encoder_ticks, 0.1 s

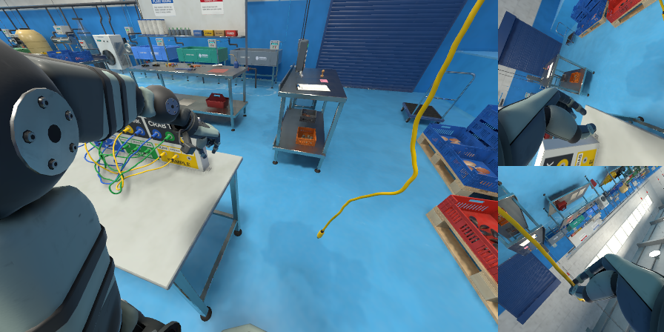R joints 163 25 87 80 69 7 -125, 481 -123 1443, 89 -46 -2, 46 89 2, 0, tips 10 30 105, 14 45 106, 6 38 53, -9 36 47. L joints 171 -12 -36 112 -44 -25 -25, 474 280 1082, 9 18 -98, -91 42 -1, 11, tips 13 -23 104, 13 -56 105, 6 -36 63, -8 -34 56. Torso joints 628. Base. Head 20 40. Camera 133 29 1371, 72 26 -64, 34 -94 0
3904,2333,3035,2963,2838,2131,621,0,10,30,105,14,45,106,6,38,53,-9,36,47,3991,1915,1637,3321,1552,1768,1759,11,13,-23,104,13,-56,105,6,-36,63,-8,-34,56,628,0,0,2048,2274,2502

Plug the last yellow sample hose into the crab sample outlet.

3904,2333,3035,2962,2838,2131,621,0,15,57,93,19,19,93,6,38,53,-9,36,47,3991,1915,1636,3321,1552,1768,1759,11,12,-23,104,13,-56,105,6,-36,63,-8,-34,55,628,0,0,2048,2274,2502
